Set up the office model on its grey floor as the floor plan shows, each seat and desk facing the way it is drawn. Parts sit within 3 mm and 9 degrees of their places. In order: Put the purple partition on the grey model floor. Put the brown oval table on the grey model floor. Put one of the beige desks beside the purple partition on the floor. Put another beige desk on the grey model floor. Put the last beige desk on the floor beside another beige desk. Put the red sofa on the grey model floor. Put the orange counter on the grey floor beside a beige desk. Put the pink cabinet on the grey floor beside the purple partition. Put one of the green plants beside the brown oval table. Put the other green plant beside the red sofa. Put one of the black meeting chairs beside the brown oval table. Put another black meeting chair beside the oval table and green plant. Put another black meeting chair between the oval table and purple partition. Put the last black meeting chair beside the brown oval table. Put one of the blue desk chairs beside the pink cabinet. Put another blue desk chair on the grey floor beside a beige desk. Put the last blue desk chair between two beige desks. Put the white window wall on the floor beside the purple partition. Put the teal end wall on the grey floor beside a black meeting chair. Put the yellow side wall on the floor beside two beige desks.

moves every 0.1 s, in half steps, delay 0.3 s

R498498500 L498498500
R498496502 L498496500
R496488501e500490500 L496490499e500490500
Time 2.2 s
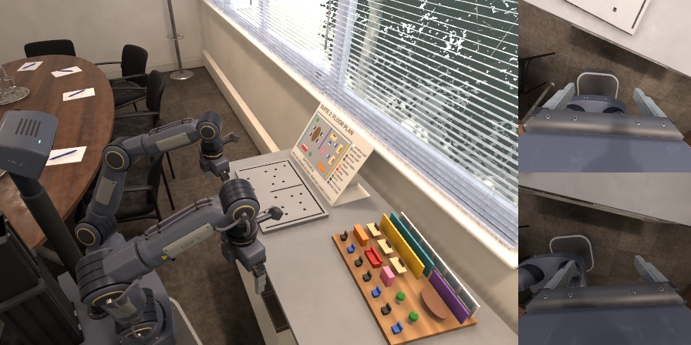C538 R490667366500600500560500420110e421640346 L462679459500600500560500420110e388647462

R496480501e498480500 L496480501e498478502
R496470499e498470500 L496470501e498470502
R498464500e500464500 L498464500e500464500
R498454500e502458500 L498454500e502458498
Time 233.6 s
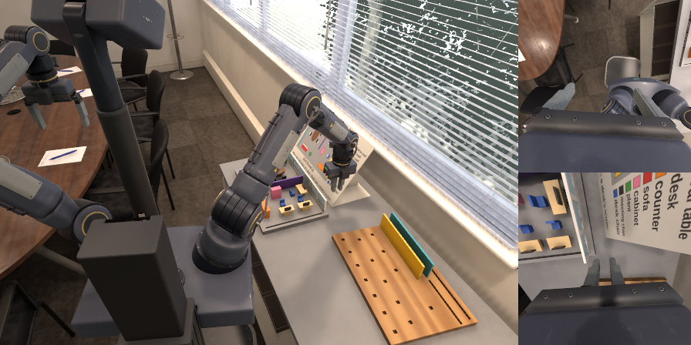C538 R576710484500600500596500529018e529599449 L361615451500600500600500508110e346583379

R591498407
R595498412500504500500
R598498414
R598498418500502498500
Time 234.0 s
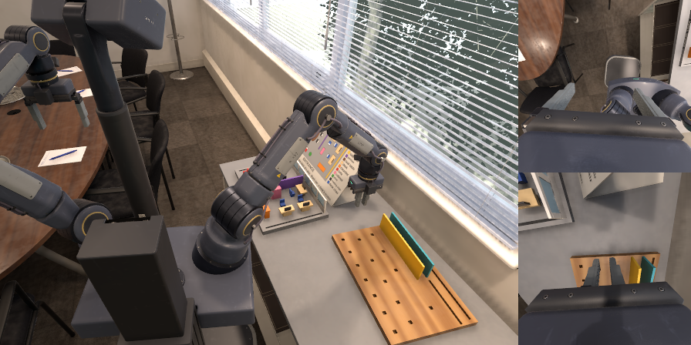C538 R592710466500600500596500526018e536601443 L361615451500600500600500508110e346583379

R598500418500502498500
R587506427
R575512438500502500500
R543520463
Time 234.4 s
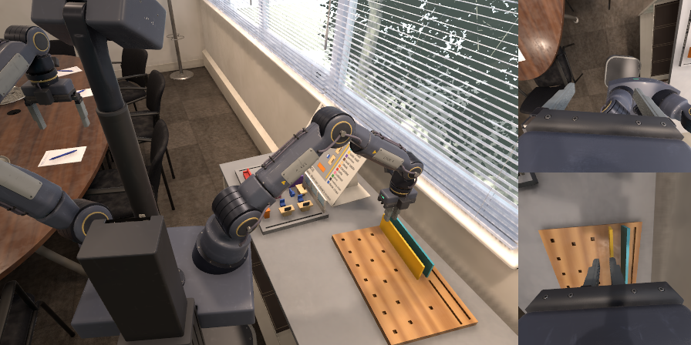C538 R616710445500600500597500524018e550612435 L361615451500600500600500508110e346583379

R516524484
R503514496
R500502498
R498498500500500498500
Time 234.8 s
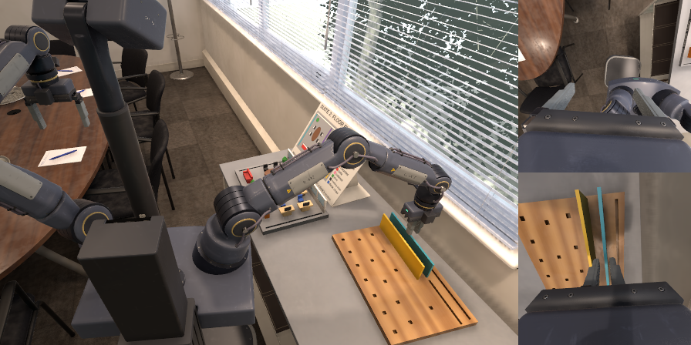C538 R627715436499600500597501523018e557623430 L361614451500600500600500508110e346583379

R498498500
hold
hold
hold
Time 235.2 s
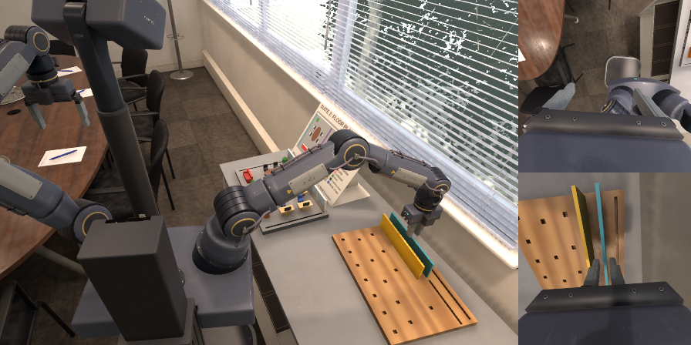C538 R628715436500600500597500523018e557623430 L361615451500600500600500508110e346583379

hold
R496498499
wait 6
R498510500
R500524500
R500534498
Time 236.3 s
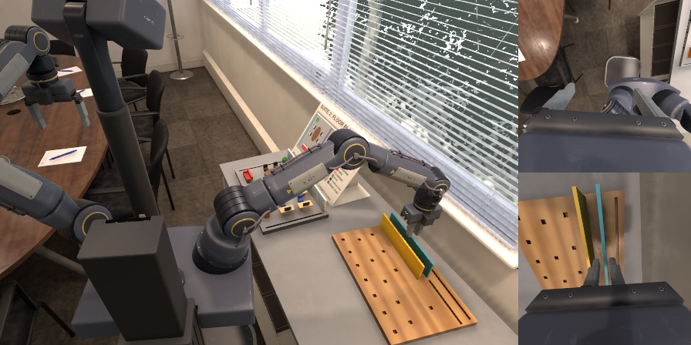C538 R627715436500600500597500523018e557622430 L361615451500600500600500508110e346583379

R500536498
R498530500
R498520500
R498506500
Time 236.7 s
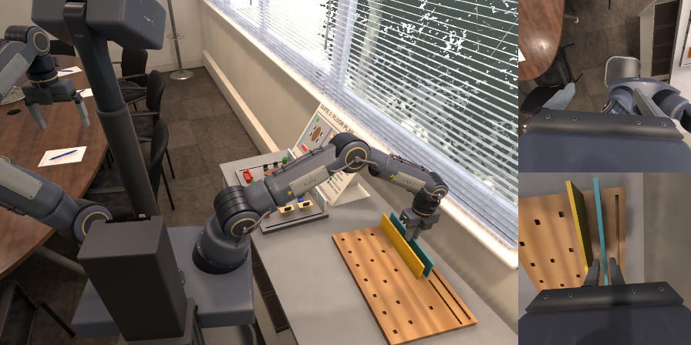C538 R628722436500600500597500523018e559627431 L361615451500600500600500508110e346583379

hold
R498498500
hold
R498498498500500500482
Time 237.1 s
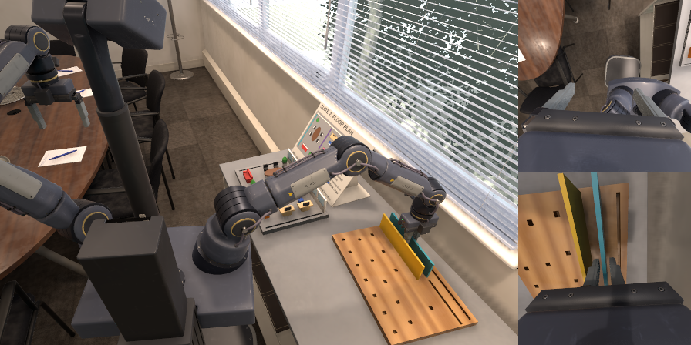C538 R628725437500600500597500523018e559628431 L361615451500600500600500508110e346583379

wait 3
R498498500
hold
hold
R498496500
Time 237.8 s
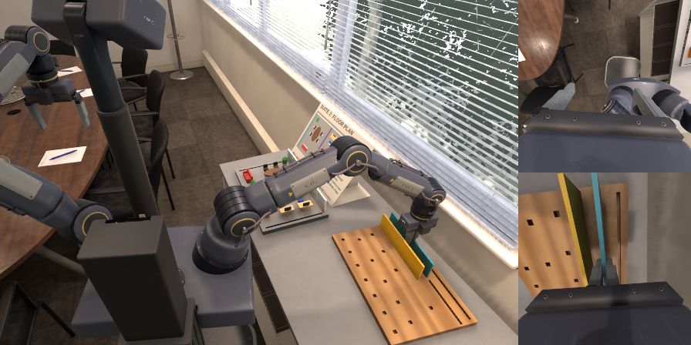C538 R628725436500600500597500523006e559628431 L361615451500600500600500508110e346583379

R498492500
R498478500
R498460500
R498430500
R496402499e478452501
R489384505
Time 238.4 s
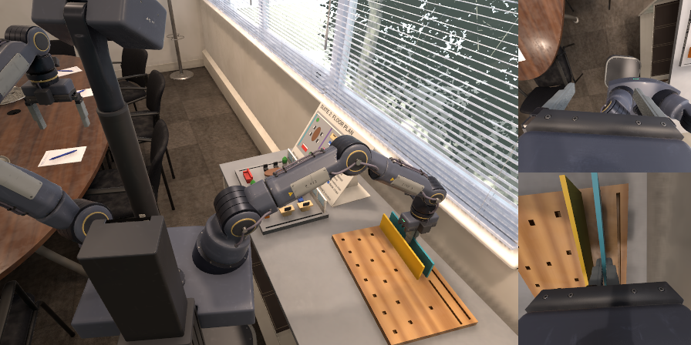C538 R627722436500600500597500523006e558626431 L361615451500600500600500508110e346583379

R474390515
R441430536
R407470560
R391492572
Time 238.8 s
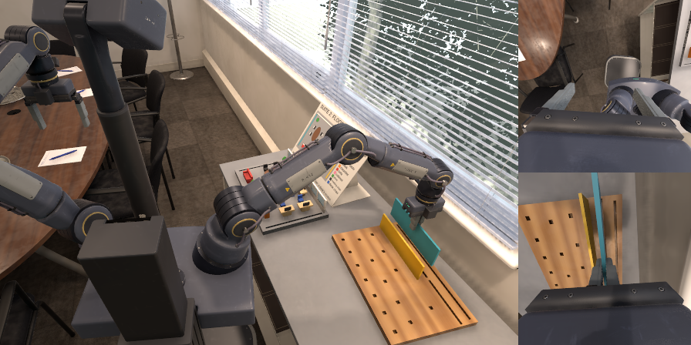C538 R626701438500600500597500523006e552613431 L361615451500600500600500509110e346583379

R391496572
R393498574
R395498577
R396498581
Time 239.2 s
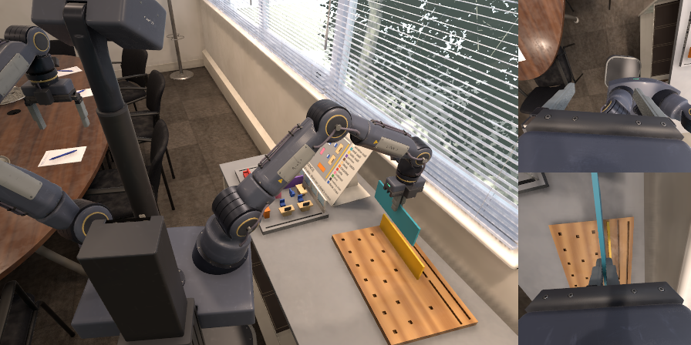C538 R606695451500600500597500523006e538598434 L361615451500600500600500508110e346583379

R400498581
R404498584
R403498590500502500500
R407498590500514500500
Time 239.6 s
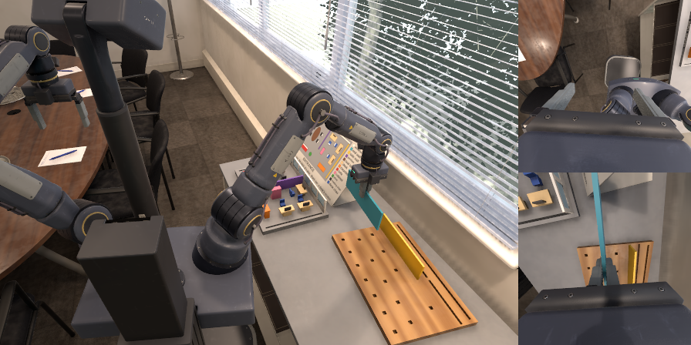C538 R584695468500600500597500523006e527591436 L361615451500600500600500508110e346583379

R411498593502528500500
R412498595502544502500
R414498597500556502500e453512560
R418498596500560500500
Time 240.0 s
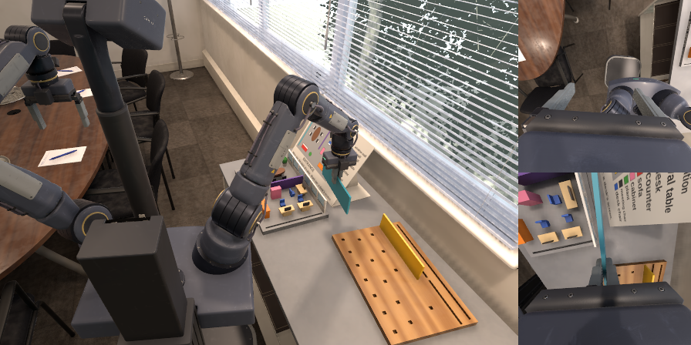C538 R564695488501600500599499516006e520589443 L361615451500600500600500508110e346583379

R416498598502562500500
R416498596502564500500
R416498598500564500500
R418498596500562500500
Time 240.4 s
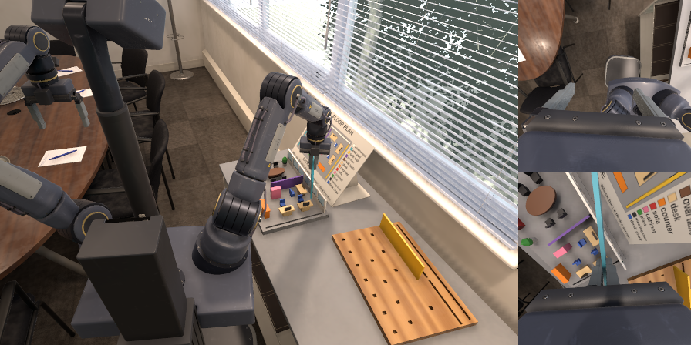C538 R545695510500600500597500475006e509593456 L361615451500600500600500508110e346583379

R418498598502564500500
R418498598502564500500
R418498596500562500500
R418498596500554500500
